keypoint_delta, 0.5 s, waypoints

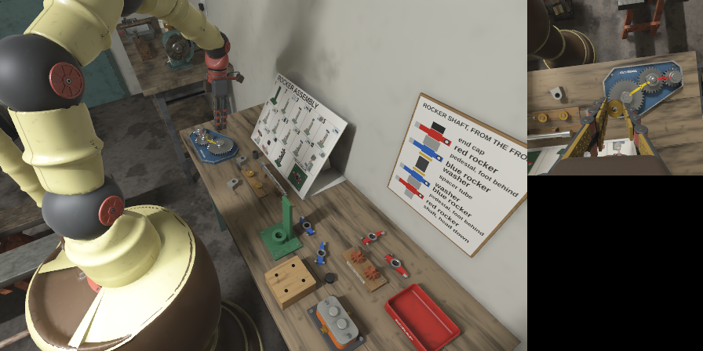R -214 587 897, -15 99 -8, -39 1 92, 28. Base. Camera 750, -5 70 71, 100 7 0

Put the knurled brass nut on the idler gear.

R409542583516500507500498470 B500500500
